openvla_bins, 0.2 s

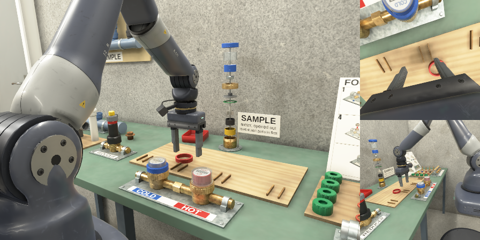R 22 93 795, 4 98 21, -81 -9 58, 73. Base. Camera 340, -4 -97 -23

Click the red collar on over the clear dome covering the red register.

124 131 159 128 128 128 170 128 128 128
